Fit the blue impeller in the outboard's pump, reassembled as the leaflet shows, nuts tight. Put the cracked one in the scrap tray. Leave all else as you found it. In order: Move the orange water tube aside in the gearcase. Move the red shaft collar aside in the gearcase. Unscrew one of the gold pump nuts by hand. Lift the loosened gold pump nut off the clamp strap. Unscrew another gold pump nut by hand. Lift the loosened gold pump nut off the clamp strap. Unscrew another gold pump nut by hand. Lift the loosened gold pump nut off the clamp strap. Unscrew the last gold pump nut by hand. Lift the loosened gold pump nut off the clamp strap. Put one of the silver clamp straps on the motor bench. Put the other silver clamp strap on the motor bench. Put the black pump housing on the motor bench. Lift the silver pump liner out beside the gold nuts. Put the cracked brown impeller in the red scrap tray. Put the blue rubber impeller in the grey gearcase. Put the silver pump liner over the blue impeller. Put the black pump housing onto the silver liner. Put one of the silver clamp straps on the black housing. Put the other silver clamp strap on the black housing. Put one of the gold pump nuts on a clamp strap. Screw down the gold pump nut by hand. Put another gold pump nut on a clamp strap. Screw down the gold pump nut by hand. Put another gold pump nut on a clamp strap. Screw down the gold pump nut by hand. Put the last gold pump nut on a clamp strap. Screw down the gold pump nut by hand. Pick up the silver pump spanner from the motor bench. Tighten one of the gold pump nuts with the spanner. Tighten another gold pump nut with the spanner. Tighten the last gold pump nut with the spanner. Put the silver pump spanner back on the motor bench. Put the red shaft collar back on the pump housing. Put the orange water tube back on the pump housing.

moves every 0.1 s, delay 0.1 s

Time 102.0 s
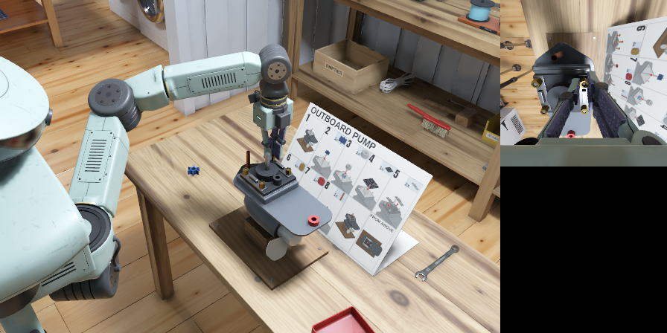C539 R515687494500600500573500569012e428641476

R501500501500466500500
R500500501500489500500
hold
hold
hold
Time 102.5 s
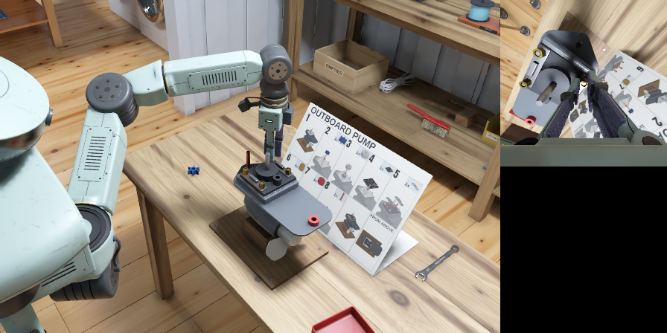C539 R515686494500600499528501596012e428637474

hold
R501500501501503500510
R500500501501510500507e500505502
R500500500500529500500
R500500500500548500500
R500500500500557500500
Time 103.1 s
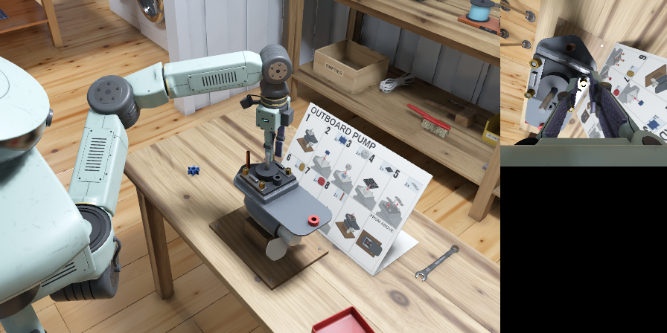C539 R515686494500600500556500583019e428639475

R500501500500557500500
R500501500500557500500
R500500500500557500500
R500500500500559500500
R500500501500554500489
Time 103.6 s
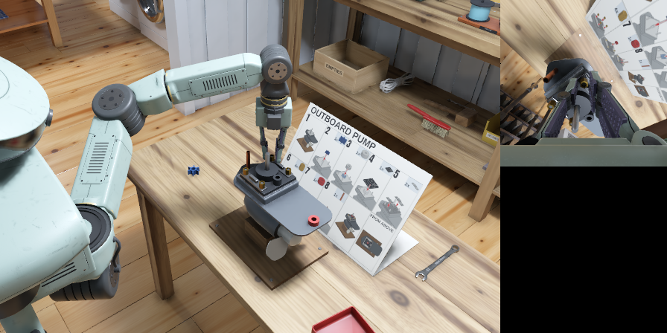C539 R515687494500600500599500489019e429646478

R500500500500531500500
R500500500500503500500
R500500500500473500500
R500500500500452500500e498494498
R500500500500444500495
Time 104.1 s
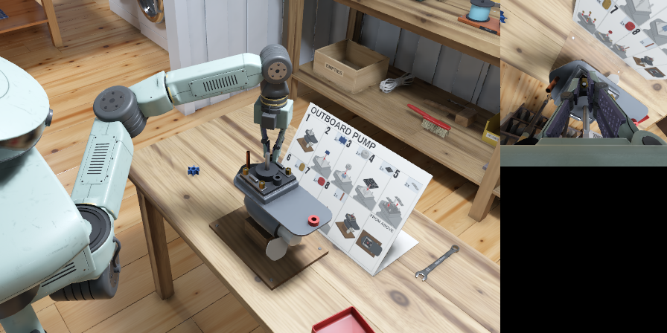C539 R515687494500600500598500479012e429648478

R500500500500442500500
R501500500501443500504
R501500500501442500500
R501500500500441500500
R501500501500446500510
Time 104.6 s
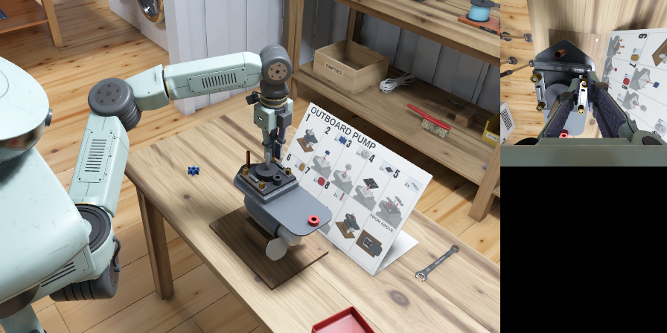C539 R515687494500600500565500576012e428641476

R501500501500469500507
R500500500500498500500
R500500500500526500500
R500500500500547500500
R500500500500556500500
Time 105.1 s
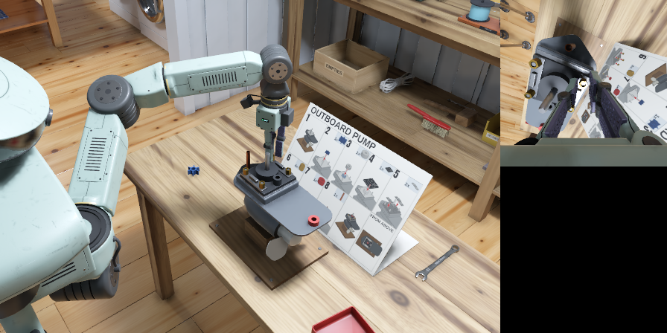C539 R515686494500600500555500584019e428639475

R500500500500559500500e502517507
R500500500500558500500
R500501500500558500500
R500500500500557500500
R500500500500553500489
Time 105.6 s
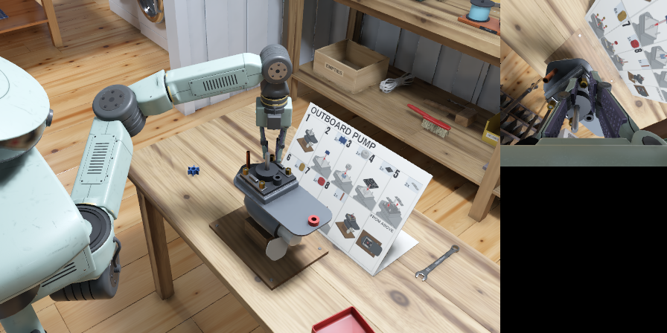C539 R515687494500600500599500489019e429647478

R500500501500531500500
R500501500500503500500
R500500499500474500500
R500500499500453500500
R500500499500444500500
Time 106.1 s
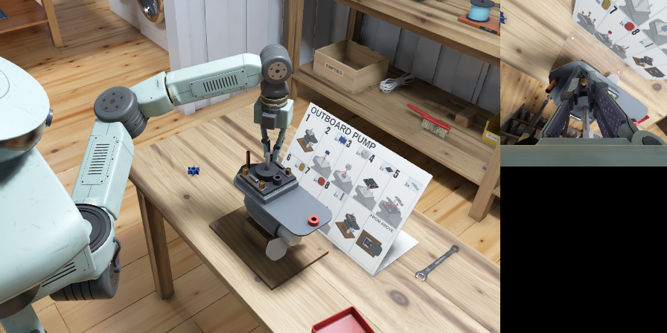C539 R515687495500600500595500469012e429648478

R500500500500442500495
R500500500500442500500e499490496
R500500500500441500500
R501500500500443500500
R501500500500447501500
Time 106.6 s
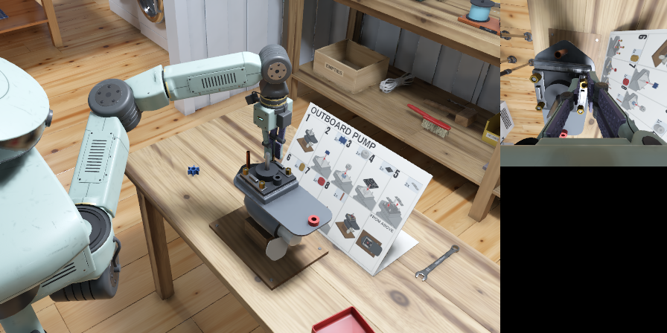C539 R515687494500600500565500576012e428642476

R501500500500465500500
hold
hold
R501500500500500500500
hold
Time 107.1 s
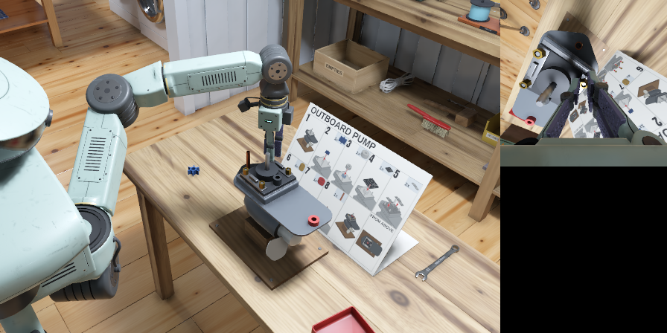C539 R515687494500600500528500596012e427638474

hold
R501500501500504500510
R501500501500510500507
R500500500500529500500
R500500500500548500500
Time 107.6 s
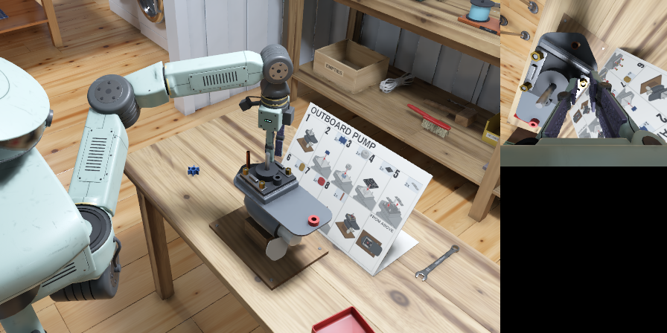C539 R515687494500600500534500594019e428639474

R500500500500557500500
R500500500500558499500
R499500500500558500500
R499500501501558500500
R500501500500557500500
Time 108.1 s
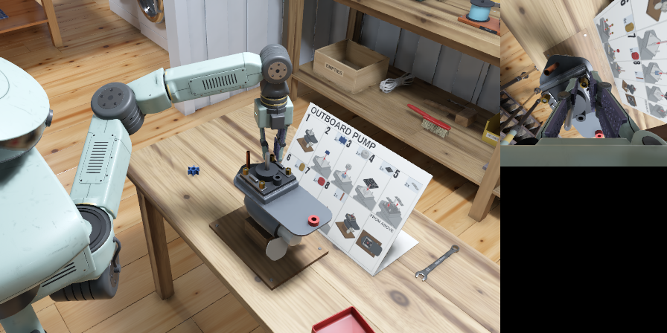C539 R515686494500600500598500521019e428645477

R500501500500553500489
R500500500500532500500
R500500500500503500500
R500500500500474500500e500498500
R500500500500452500500
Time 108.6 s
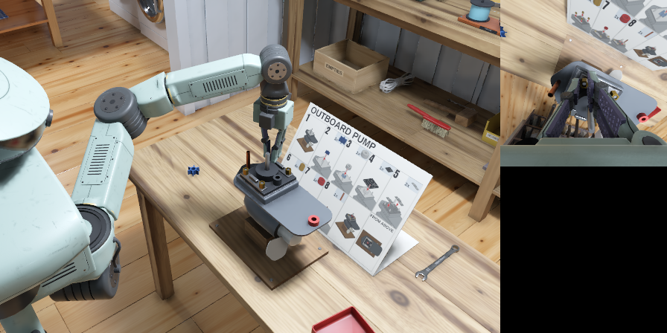C539 R515687494500600500592500460012e429649479

R500500500500443500500
R501500500500442500495
R501500500500441500504
R501500500500441500500
R501500501500442500500
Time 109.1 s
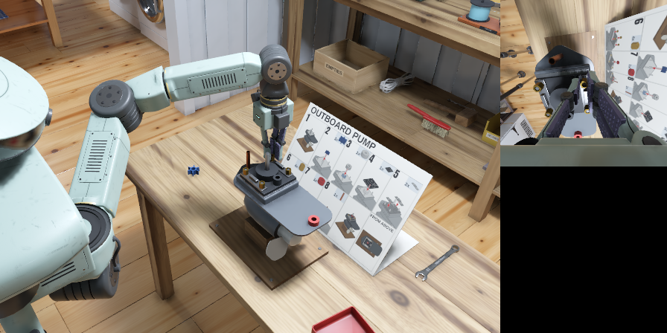C539 R515687494500600500580500561012e428643477

R501500501500446500510
R501500501500470500507
R500500500500498500500
R500499500500526500500e501509504
R500500500500547500500
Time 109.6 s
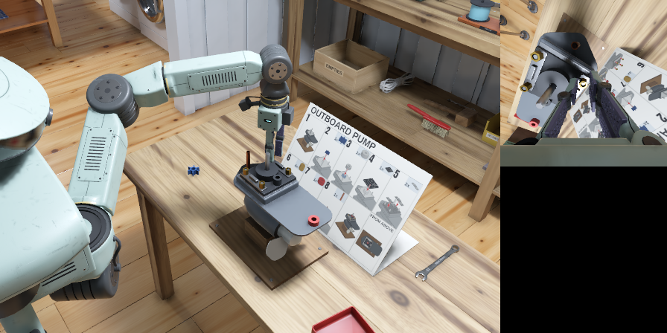C539 R515686494500600500539500592019e427638474

R500501500501556500500
R500500500501559500500
R500500500500558500500
R500501500500559500500
R500500500500558500500
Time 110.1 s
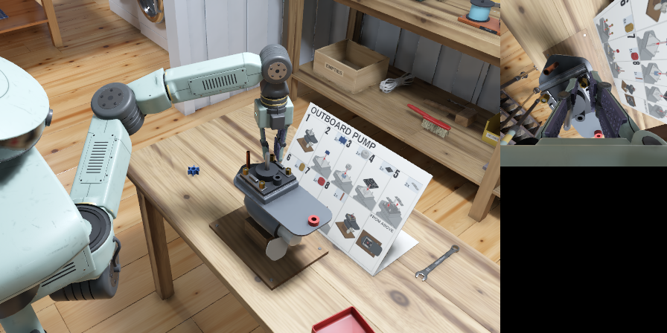C539 R515686494500600500598500522019e428645477

R500500500500553500489
R500500500500531500500
R500501500500503500500
R500500500500474500500
R500499500500452500500e500494498
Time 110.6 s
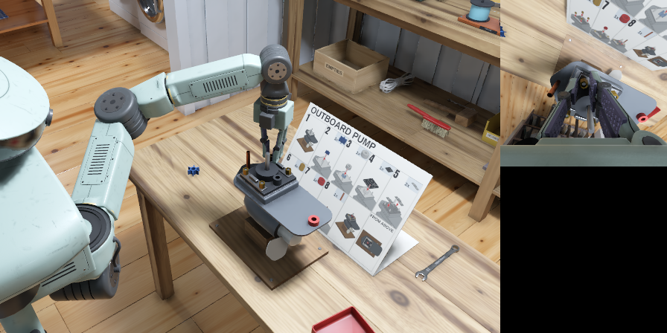C539 R515687494500600500592500461019e429649479

R500500500500444500500
R500500500500442500500
R500500500500442500500
R500500500500441500500
R501500500500442500495
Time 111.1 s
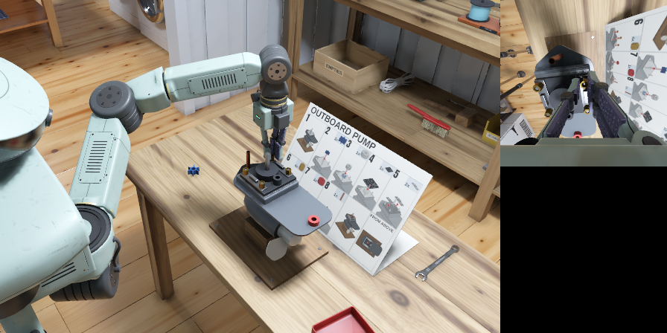C539 R515687494500600500585500552012e428644477

R501500500500447501500
R501500501500466500500
R501500501500489500504
hold
hold
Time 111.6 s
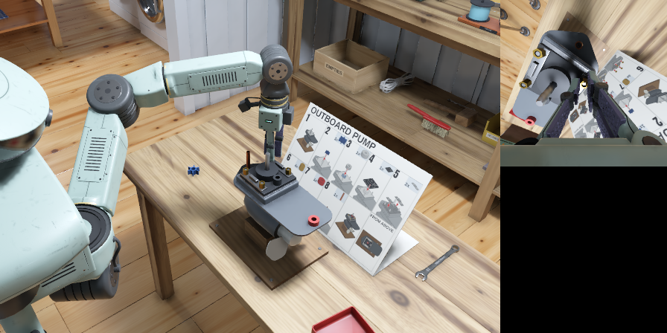C539 R515687494500600500528501596012e428638474

hold
hold
R500500500500500500500
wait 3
R500500501500503500510
R500500501500510500507
R500500501500529500500
R500500500500547499500
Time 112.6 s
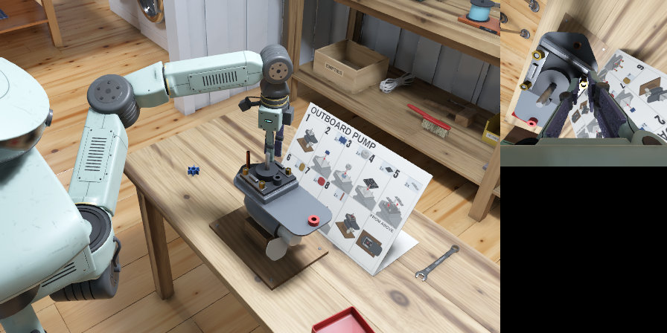C539 R515687494500600500531500595015e428639474

R500500500500557500500
R500500500500558500500
R500501500500558500500
R500500501500557500500
R500500500500559500500
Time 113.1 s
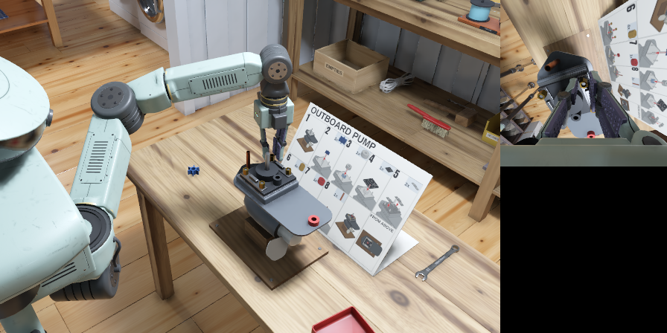C539 R515687494500600500597500523019e428645477

R500500500500553500488
R500500500500530500500
R500500500500503500500
R500500500500474500500
R499500500500452500500e498493498
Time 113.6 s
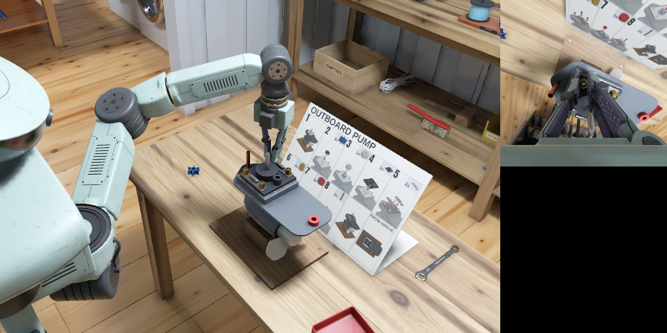C539 R515686494500600500590500456013e429649479

R500500500500444500500
R500500500500441500500
R500500500500442500500
R500500500500442501500
R500499500500443500500
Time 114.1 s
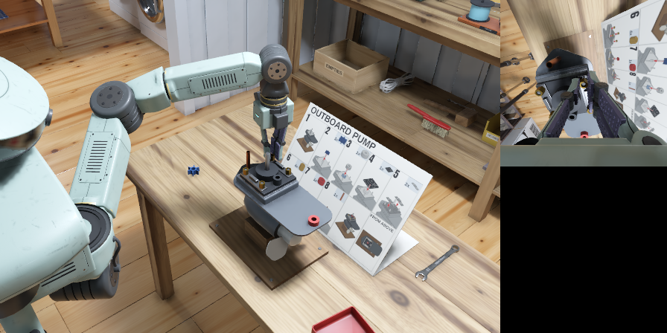C539 R515686494500600500590500543012e428643477

R500498500500445500500
R500498500500465500500
hold
hold
hold
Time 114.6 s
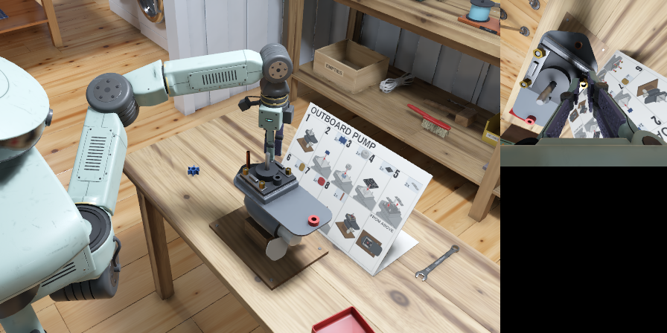C539 R515686494500600500528500596012e428637474

hold
hold
R501500499
hold
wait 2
R500491500
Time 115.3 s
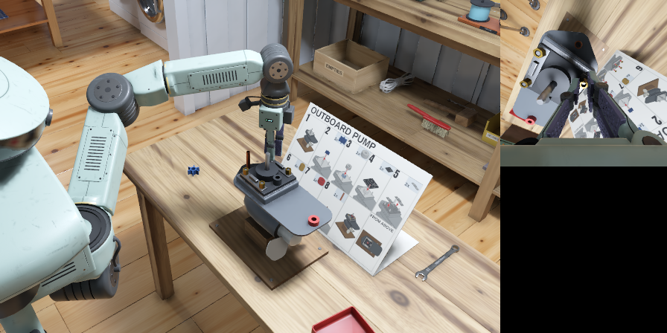C539 R515686494500600500528500596012e428637474

R501482499500502500500
R505481493500508500500
R510486486500516500500e510500499
R518494476500524500500e515505501
R524502467500531500500
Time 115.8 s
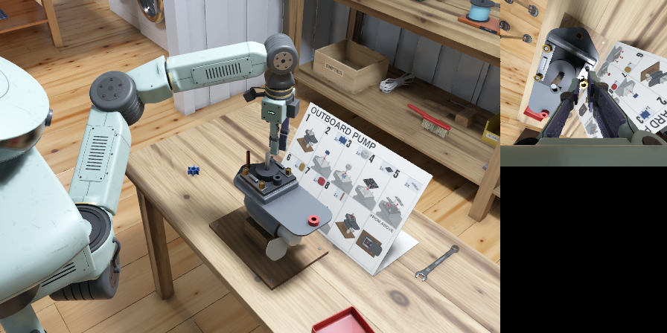C539 R518678490500600500545500589012e431636473

R530509459500538500500
R534515454500543500500
R533520455500544500500
R529523459500542499500
R522524470500534499500
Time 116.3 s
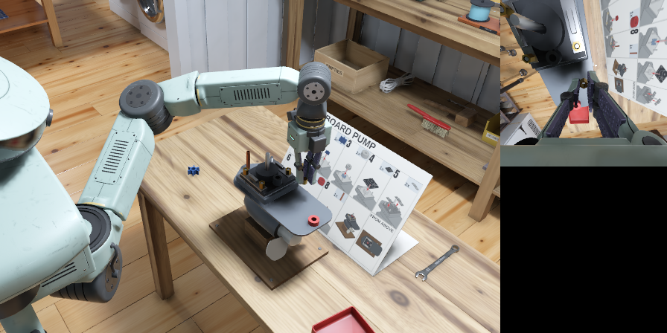C539 R535686467499600500594501535012e445641473

R514524481500525500500
R506519491499514500500
R502513497
R500506500
hold
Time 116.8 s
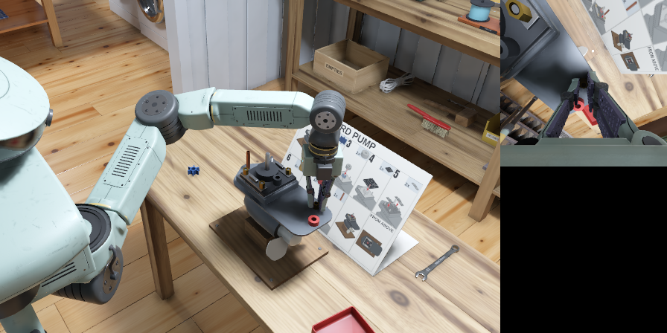C539 R540696460500600500600500503012e452648474

hold
R500501501500500500510
R500501501501500500508
hold
R500500500500500500500
hold
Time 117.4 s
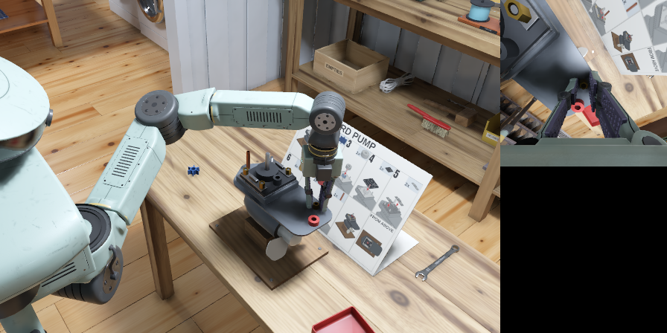C539 R540696460500600500600500503019e452648474

hold
R500490500500501500500
R499479501500505500500
R495472507500518500500
R489470515500533500500
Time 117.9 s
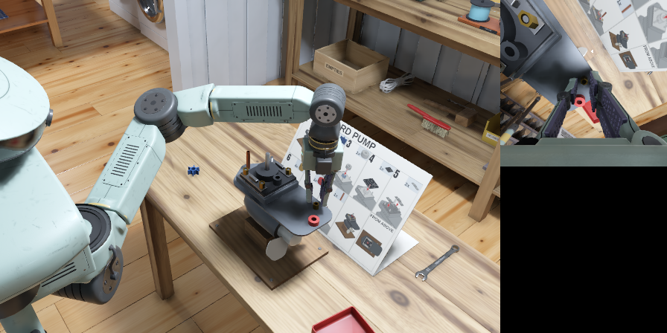C539 R540690461500600500600500497021e452646473

R482472526500545500500
R476477534500550500500
R474487537500549500500
R477497533500545500500
R484509523500536500500e483504505
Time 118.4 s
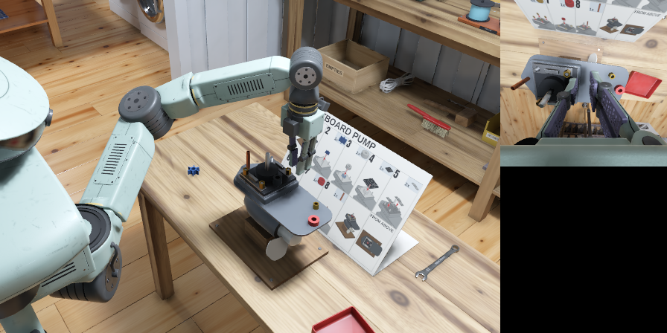C539 R529679476501600500564500424021e444646476

R490517514500527501500e487505504
R496518507501515501500e493506503
R499516502501506500500e497507503
R500509500500501500500
R500503500
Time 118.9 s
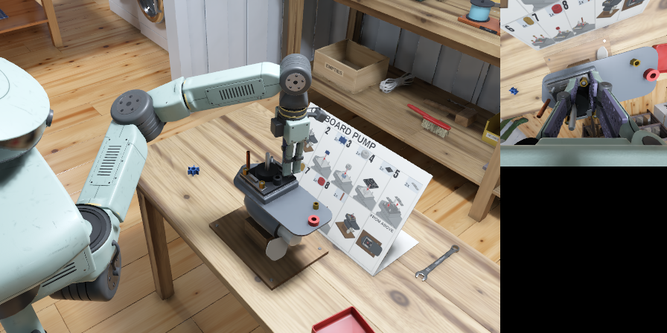C539 R525687482500600500535500406021e438650478

hold
hold
R500500500500497500488
R500500500500491500500
R500500500500471500500
R500500500500452500500
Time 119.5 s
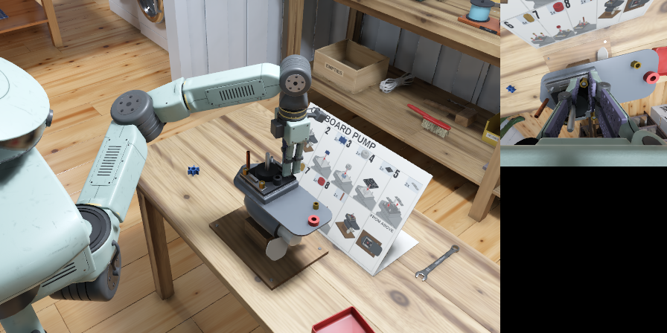C539 R525687482500600500538500408017e438650478

R500500500500444500500
R500500500500442500500
R500500500500441500495
R500500500500441500504
R500500500500441500500
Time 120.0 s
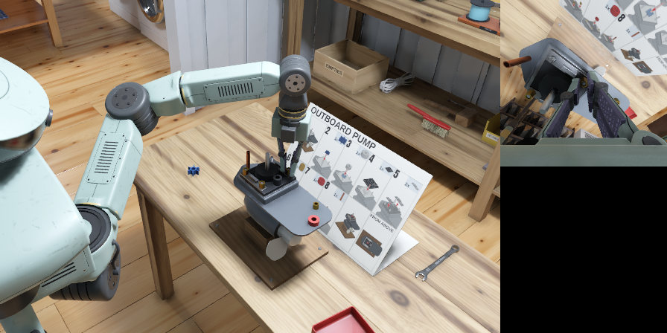C539 R525687482500600500597500476012e436643476

R500500500500442500500e500497499
R501500500500442501500e501501500
R501500500500445501510
R500500500500468500507
R500499500500497500500
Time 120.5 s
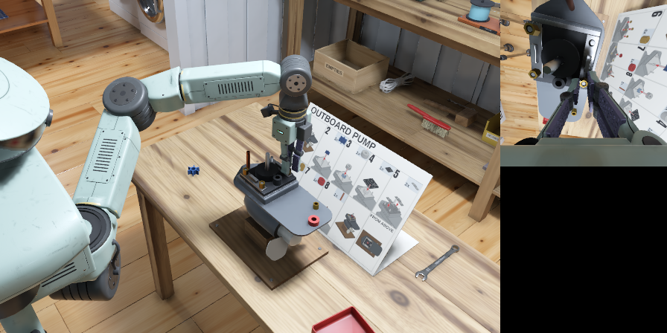C539 R525687482500600500566500575013e436639474

R500500500500527500500
R500500500500549500500
R500500500500557500500
R500500500500559500500
R500501500500559500500e503518507
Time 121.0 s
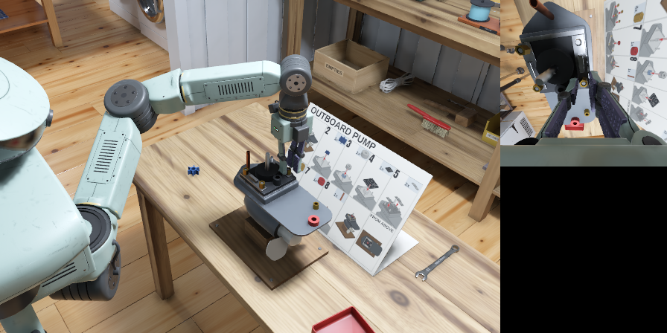C539 R525686482500600500591500541019e436643475

R500501501500558500500
R500501501500558500500
R500500500500559500500
R500500499500558500500e500501500
R500500500500555500490e499497499
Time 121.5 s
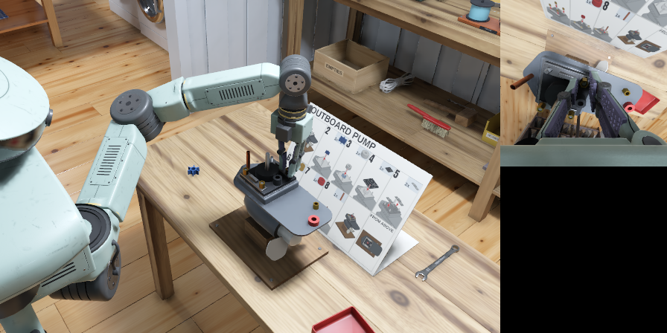C539 R525687482500600500578500437019e438650478

R500500500500532500500
R501500500500503500500
R500500500500473500500
R500500500500451500500
R500500500500443500500
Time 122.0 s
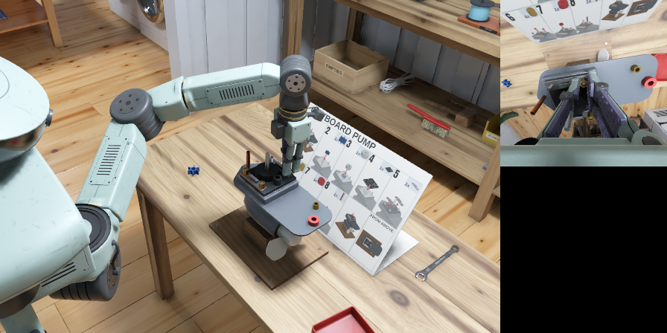C539 R525687482500600500554500416013e438649478

R500500500500441500495
R500500500500442500500
R500500500500442500500
R500500500501440500500e499491496
R500500500501440500500e500498499
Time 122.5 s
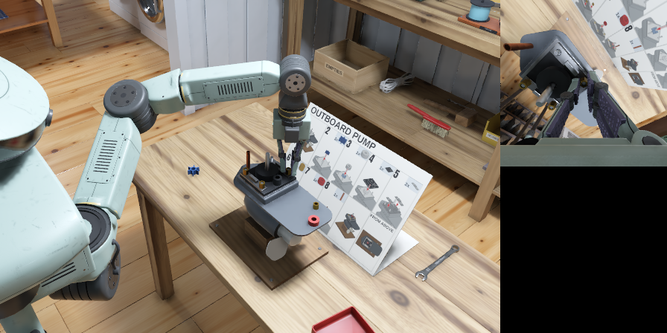C539 R525687482500600499600500508012e436641475

R501500500500442500500
R501500500499446500504
R500500500500467500500
R500500500500488500500
hold
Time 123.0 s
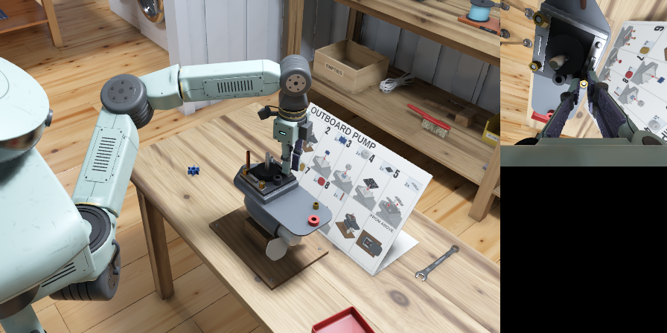C539 R525687482500600500553500585012e435637473

hold
hold
hold
R500500500500503500510
R500500500500509500507
R500500500500529500500
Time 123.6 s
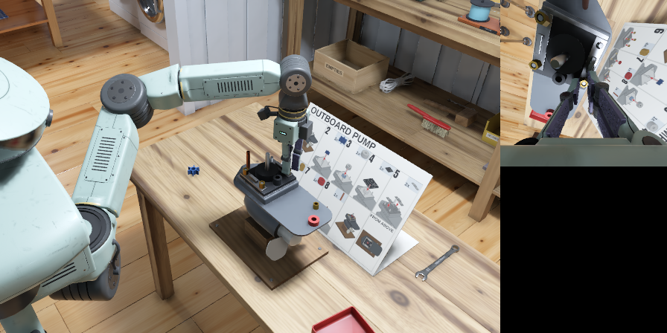C539 R525687482500600500552500585016e435637473

R500500500500548500500
R500501500500557500500
R500501500500558500500
R500500500500559500500
R500500501500559500500
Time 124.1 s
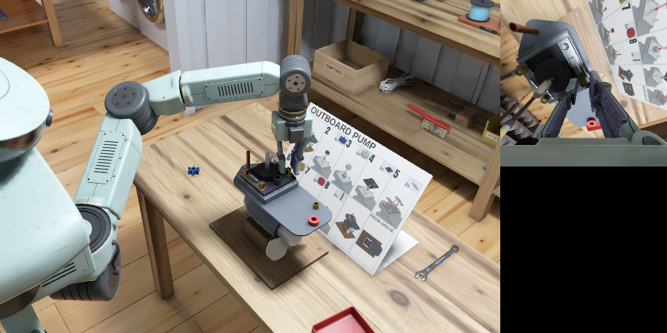C539 R525687481500600500600500509019e436643476

R500500501501559500500e504516506
R500500500501558500500
R500501500500559500500
R501501500500553500489e500499499
R501500500500530500500
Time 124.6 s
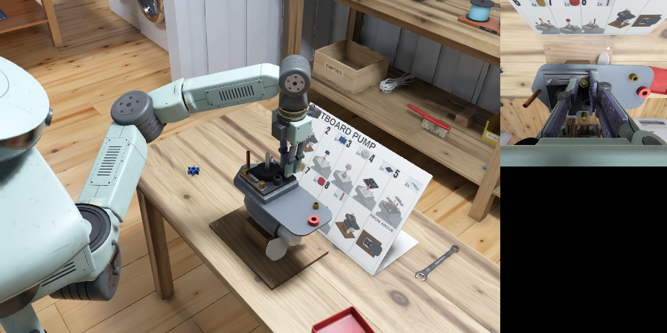C539 R525687482500600500553500415019e438651478

R500500500500502500500
R500500500500473500500
R500500500500452500500
R500500500500444500500
R500500500500441500496
